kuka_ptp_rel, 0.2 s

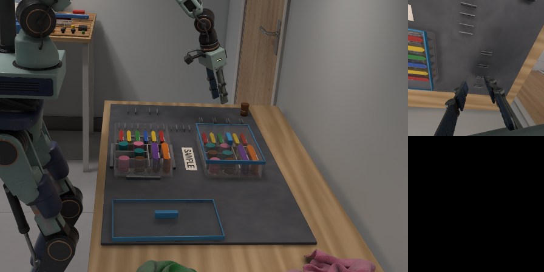R joints -17 44 -11 94 25 27 -35, 633 116 130, 28 11 -95, -41 91 -2, 46. Torso joints 406. Base. Camera 298 -1783 822, 14 90 -41, 99 -12 8

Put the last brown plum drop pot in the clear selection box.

PTP_REL {A1 -4.64, A2 5.83, A3 -3.72, A4 -11.22, A5 -0.89, A6 6.05, A7 8.52}
